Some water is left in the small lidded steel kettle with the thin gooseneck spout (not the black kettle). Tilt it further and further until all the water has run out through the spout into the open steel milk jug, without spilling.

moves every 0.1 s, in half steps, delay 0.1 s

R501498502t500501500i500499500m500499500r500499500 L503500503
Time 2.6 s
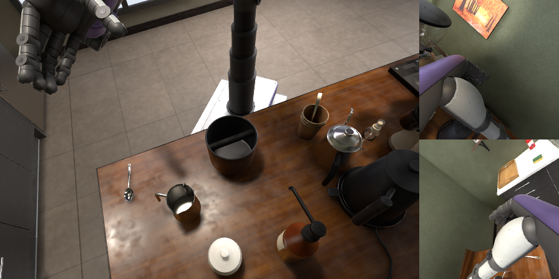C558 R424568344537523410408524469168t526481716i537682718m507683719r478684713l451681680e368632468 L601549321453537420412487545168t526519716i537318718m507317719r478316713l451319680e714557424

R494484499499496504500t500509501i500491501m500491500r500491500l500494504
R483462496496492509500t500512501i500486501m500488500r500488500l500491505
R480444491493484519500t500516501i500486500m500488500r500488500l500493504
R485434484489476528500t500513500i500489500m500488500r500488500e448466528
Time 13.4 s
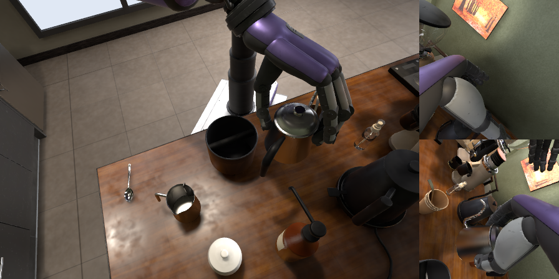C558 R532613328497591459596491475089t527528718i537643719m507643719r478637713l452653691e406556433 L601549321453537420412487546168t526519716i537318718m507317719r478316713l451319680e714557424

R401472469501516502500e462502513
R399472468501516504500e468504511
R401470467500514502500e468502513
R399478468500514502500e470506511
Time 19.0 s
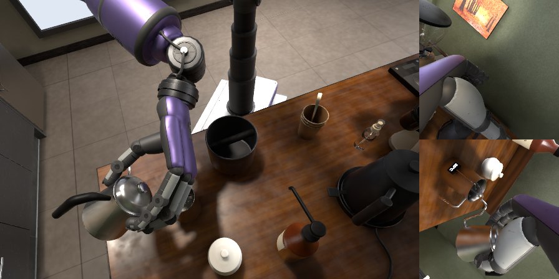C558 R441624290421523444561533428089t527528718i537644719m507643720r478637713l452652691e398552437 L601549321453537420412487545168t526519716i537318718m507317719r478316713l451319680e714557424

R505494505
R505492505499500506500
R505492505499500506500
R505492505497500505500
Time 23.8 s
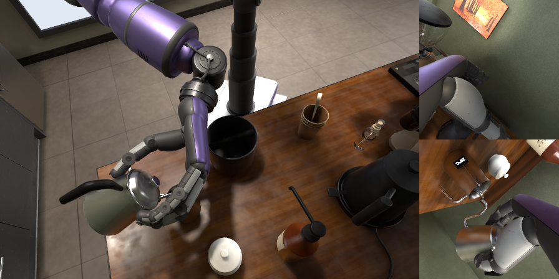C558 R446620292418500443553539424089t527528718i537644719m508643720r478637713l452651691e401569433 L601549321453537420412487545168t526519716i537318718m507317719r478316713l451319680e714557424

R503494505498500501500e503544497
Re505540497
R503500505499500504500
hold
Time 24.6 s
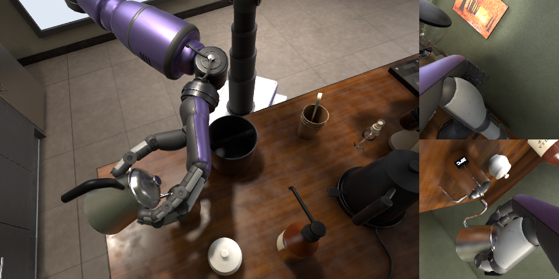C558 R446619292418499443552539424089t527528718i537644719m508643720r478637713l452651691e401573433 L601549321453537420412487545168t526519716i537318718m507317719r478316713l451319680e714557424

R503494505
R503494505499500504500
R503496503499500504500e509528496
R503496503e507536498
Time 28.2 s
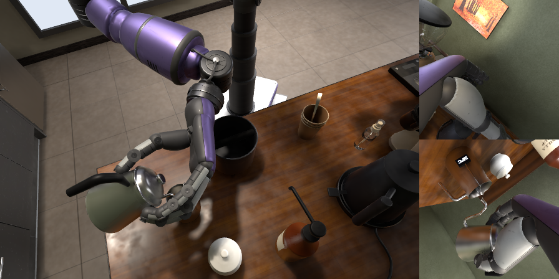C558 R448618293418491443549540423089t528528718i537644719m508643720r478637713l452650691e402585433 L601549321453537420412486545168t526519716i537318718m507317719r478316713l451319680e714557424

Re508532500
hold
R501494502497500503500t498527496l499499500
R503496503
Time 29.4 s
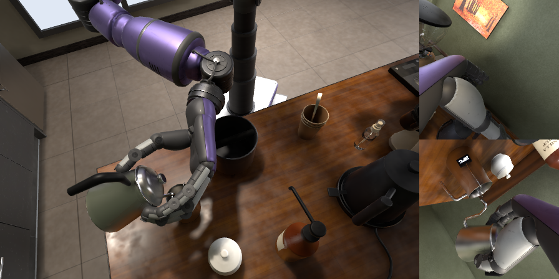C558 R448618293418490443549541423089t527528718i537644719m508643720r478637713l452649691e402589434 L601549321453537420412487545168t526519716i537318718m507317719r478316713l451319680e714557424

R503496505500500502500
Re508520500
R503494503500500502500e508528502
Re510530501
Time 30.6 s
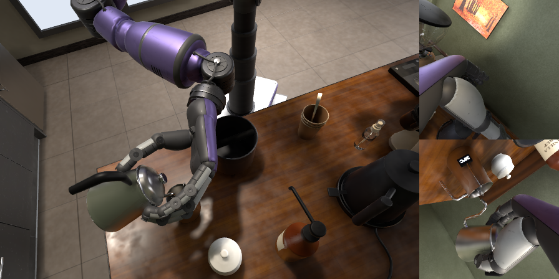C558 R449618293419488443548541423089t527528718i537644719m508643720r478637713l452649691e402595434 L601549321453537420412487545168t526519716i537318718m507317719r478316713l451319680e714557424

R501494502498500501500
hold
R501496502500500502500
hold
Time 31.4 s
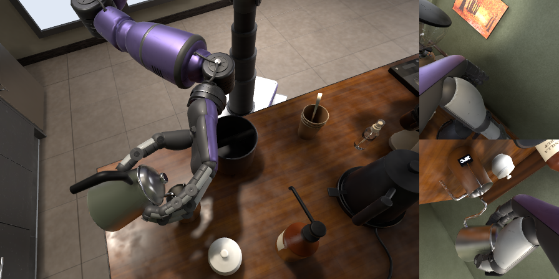C558 R449618293419487443548542423089t527528718i537644719m508643720r478637713l452649691e402595434 L601549321453537420412487545168t526519716i537318718m507317719r478316713l451319680e714557424

hold
R503496503500500502500
hold
hold
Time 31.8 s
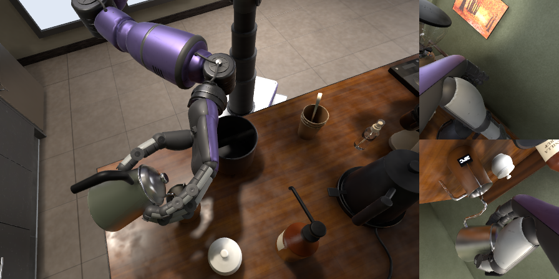C558 R450618293419486443547542422089t527528718i537644719m508643720r478637713l452649691e403595434 L601549321453537420412487545168t526519716i537318718m507317719r478316713l451319680e714557424

hold
hold
hold
hold
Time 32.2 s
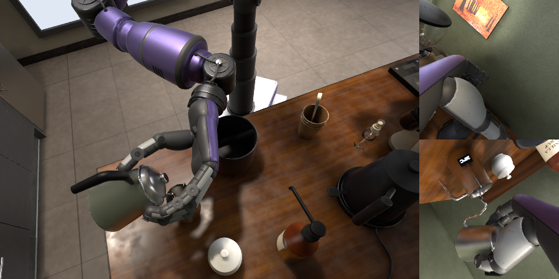C558 R450618293419486443547542422089t527528718i537644719m508643720r478637713l452649691e403595434 L601549321453537420412487545168t526519716i537318718m507317719r478316713l451319680e714557424

hold
hold
hold
hold
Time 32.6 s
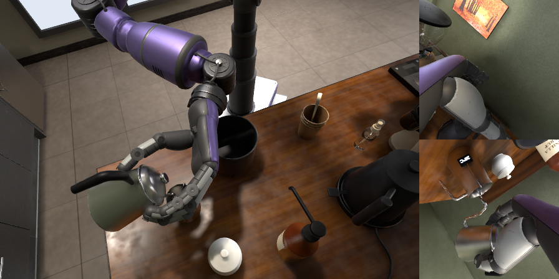C558 R450618293419486443547542422089t527528718i537644719m508643720r478637713l452649691e403595434 L601549321453537420412487545168t526519716i537318718m507317719r478316713l451319680e714557424

hold
hold
hold
hold
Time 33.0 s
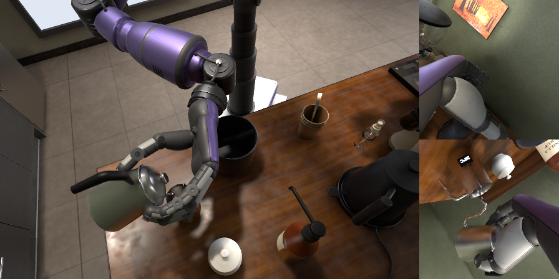C558 R450618293419486443547542422089t527528718i537644719m508643720r478637713l452649691e403595434 L601549321453537420412487545168t526519716i537318718m507317719r478316713l451319680e714557424

hold
hold
hold
hold
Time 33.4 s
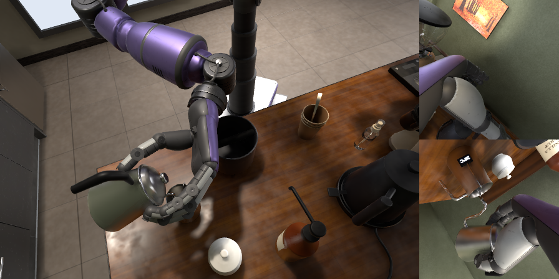C558 R450618293419486443547542422089t527528718i537644719m508643720r478637713l452649691e403595434 L601549321453537420412487545168t526519716i537318718m507317719r478316713l451319680e714557424

hold
hold
hold
hold
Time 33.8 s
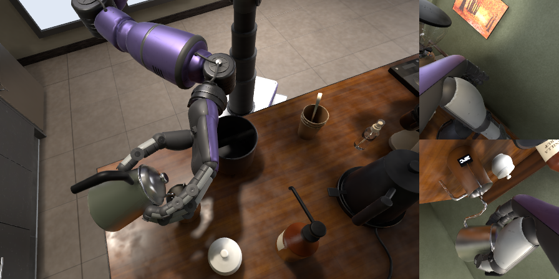C558 R450618293419486443547542422089t527528718i537644719m508643720r478637713l452649691e403595434 L601549321453537420412487545168t526519716i537318718m507317719r478316713l451319680e714557424

hold
hold
hold
hold
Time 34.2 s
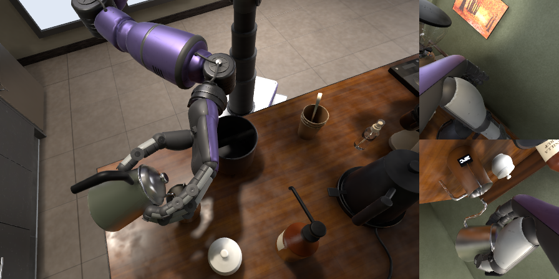C558 R450618293419486443547542422089t527528718i537644719m508643720r478637713l452649691e403595434 L601549321453537420412487545168t526519716i537318718m507317719r478316713l451319680e714557424

hold
hold
hold
hold
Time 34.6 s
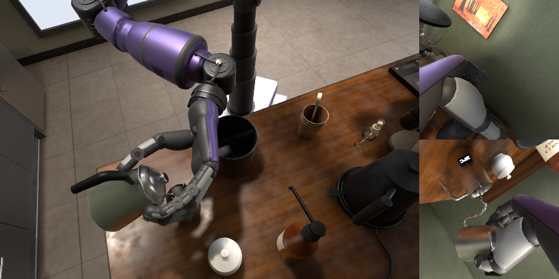C558 R450618293419486443547542422089t527528718i537644719m508643720r478637713l452649691e403595434 L601549321453537420412487545168t526519716i537318718m507317719r478316713l451319680e714557424

hold
hold
hold
hold
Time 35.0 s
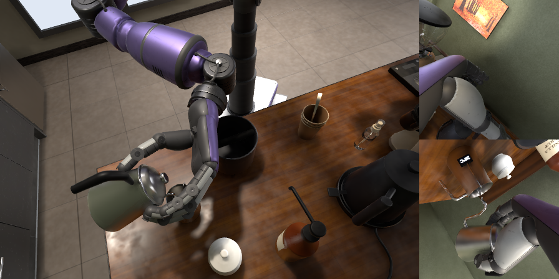C558 R450618293419486443547542422089t527528718i537644719m508643720r478637713l452649691e403595434 L601549321453537420412487545168t526519716i537318718m507317719r478316713l451319680e714557424

hold
hold
hold
hold
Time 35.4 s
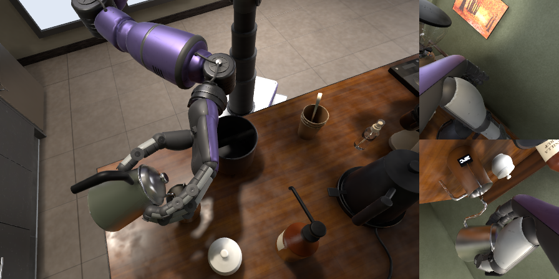C558 R450618293419486443547542422089t527528718i537644719m508643720r478637713l452649691e403595434 L601549321453537420412487545168t526519716i537318718m507317719r478316713l451319680e714557424

hold
hold
hold
hold
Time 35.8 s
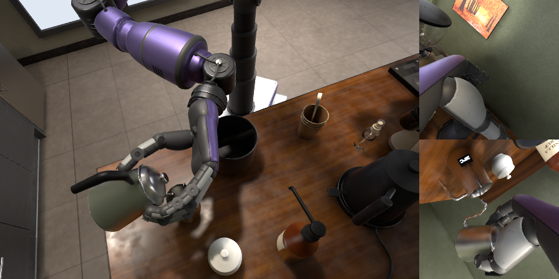C558 R450618293419486443547542422089t527528718i537644719m508643720r478637713l452649691e403595434 L601549321453537420412487545168t526519716i537318718m507317719r478316713l451319680e714557424

hold
hold
hold
hold
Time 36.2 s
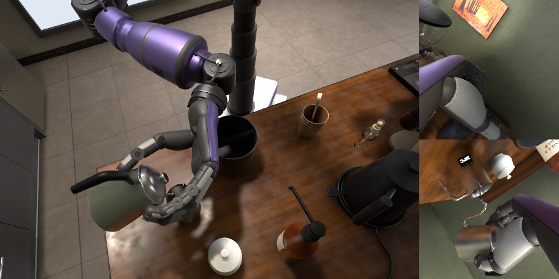C558 R450618293419486443547542422089t527528718i537644719m508643720r478637713l452649691e403595434 L601549321453537420412487545168t526519716i537318718m507317719r478316713l451319680e714557424

hold
hold
hold
hold
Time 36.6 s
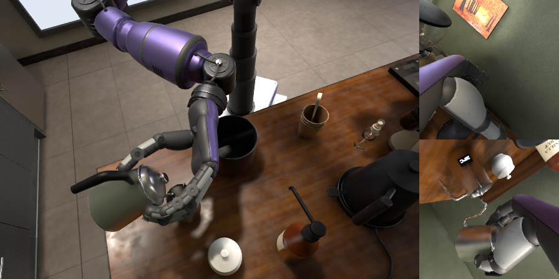C558 R450618293419486443547542422089t527528718i537644719m508643720r478637713l452649691e403595434 L601549321453537420412487545168t526519716i537318718m507317719r478316713l451319680e714557424

hold
hold
hold
hold
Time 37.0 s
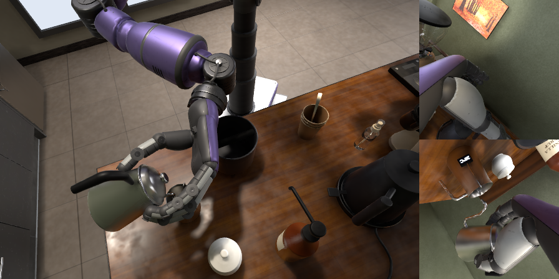C558 R450618293419486443547542422089t527528718i537644719m508643720r478637713l452649691e403595434 L601549321453537420412487545168t526519716i537318718m507317719r478316713l451319680e714557424

hold
hold
hold
hold
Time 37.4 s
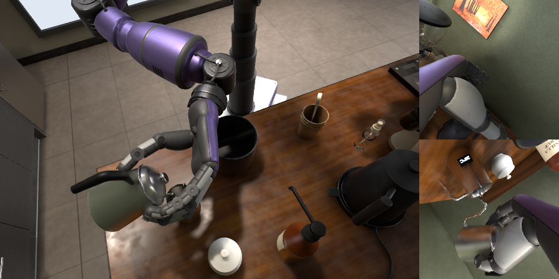C558 R450618293419486443547542422089t527528718i537644719m508643720r478637713l452649691e403595434 L601549321453537420412487545168t526519716i537318718m507317719r478316713l451319680e714557424

hold
hold
hold
hold
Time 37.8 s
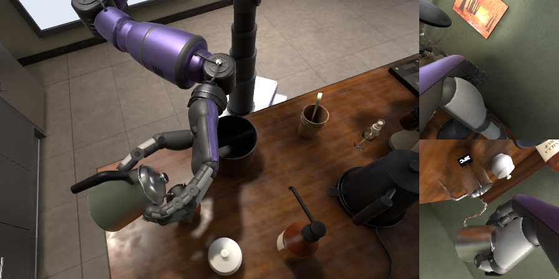C558 R450618293419486443547542422089t527528718i537644719m508643720r478637713l452649691e403595434 L601549321453537420412487545168t526519716i537318718m507317719r478316713l451319680e714557424

hold
hold
hold
hold
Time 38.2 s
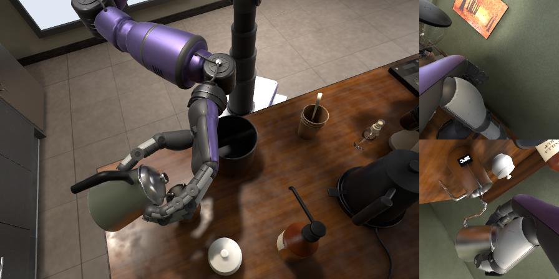C558 R450618293419486443547542422089t527528718i537644719m508643720r478637713l452649691e403595434 L601549321453537420412487545168t526519716i537318718m507317719r478316713l451319680e714557424

hold
hold
hold
hold
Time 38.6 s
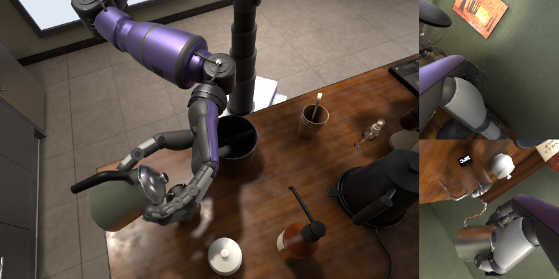C558 R450618293419486443547542422089t527528718i537644719m508643720r478637713l452649691e403595434 L601549321453537420412487545168t526519716i537318718m507317719r478316713l451319680e714557424

hold
hold
hold
hold
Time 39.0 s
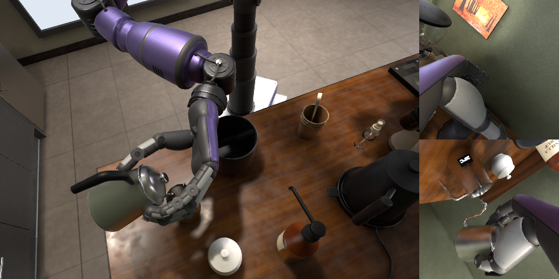C558 R450618293419486443547542422089t527528718i537644719m508643720r478637713l452649691e403595434 L601549321453537420412487545168t526519716i537318718m507317719r478316713l451319680e714557424

hold
hold
Rt497527495i499483499l500499500
hold
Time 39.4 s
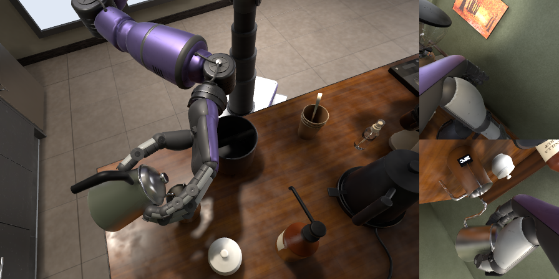C558 R450618293419486443547542422089t527528718i537644719m508643720r478637713l452649691e403595434 L601549321453537420412487545168t526519716i537318718m507317719r478316713l451319680e714557424

hold
hold
hold
Rt500527495l500499500
